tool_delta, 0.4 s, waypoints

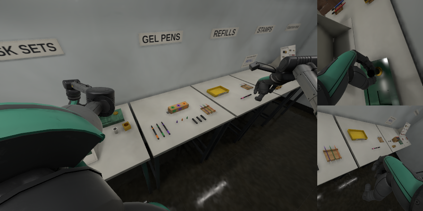R 486 313 446, 0 100 -1, 50 0 87, 26, tips 16 19 107, 16 76 108, 6 43 75, -10 40 66, -22 39 60. L -512 483 511, 24 94 24, 67 -34 67, 16, tips 14 -27 124, 24 -58 125, 6 -60 125, -9 -41 58, -21 -41 52. Base. Head 35 38. Camera 580, -1 63 78, 100 2 0

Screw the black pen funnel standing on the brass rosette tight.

R500500500500500500501t500500500i500500500m500500500r500500500l500500500 L504502500500467592485t502489497i500506498m500506497r499498499l500500499 B500500500 E500500
